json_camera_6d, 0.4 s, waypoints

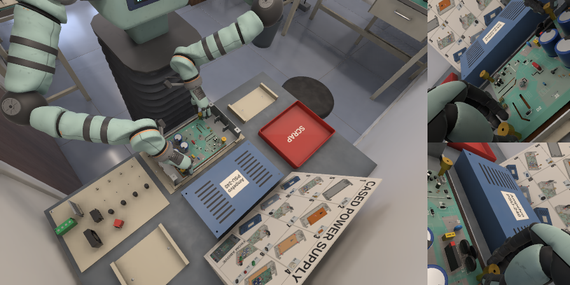R -101 87 723, -9 46 88, 93 35 -9, 8, tips 13 28 104, 18 49 105, 4 49 106. L -52 -107 832, -9 48 87, -70 -65 29, 20, tips 13 -23 105, 18 -55 105, 4 -56 105. Base. Camera 731, 8 -47 -88
{"right": {"position": [-0.101, 0.087, 0.723], "rotation": [0.355, -0.813, 0.461, 0.931, 0.355, -0.090], "gripper": 0.008, "thumb": [0.013, 0.028, 0.104], "index": [0.018, 0.049, 0.105], "middle": [0.004, 0.049, 0.106]}, "left": {"position": [-0.052, -0.107, 0.832], "rotation": [-0.707, 0.588, -0.393, -0.702, -0.652, 0.288], "gripper": 0.020, "thumb": [0.013, -0.023, 0.105], "index": [0.018, -0.055, 0.105], "middle": [0.004, -0.056, 0.105]}, "base": [0.000, 0.000, 0.000]}

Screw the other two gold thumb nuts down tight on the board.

{"right": {"position": [-0.101, 0.087, 0.723], "rotation": [0.586, -0.692, 0.422, 0.806, 0.548, -0.222], "gripper": 0.000, "thumb": [0.015, 0.042, 0.099], "index": [0.017, 0.040, 0.102], "middle": [0.004, 0.043, 0.103]}, "left": {"position": [-0.052, -0.107, 0.832], "rotation": [-0.708, 0.587, -0.392, -0.701, -0.652, 0.289], "gripper": 0.020, "thumb": [0.013, -0.023, 0.104], "index": [0.018, -0.056, 0.105], "middle": [0.004, -0.056, 0.105]}, "base": [0.000, 0.000, 0.000]}
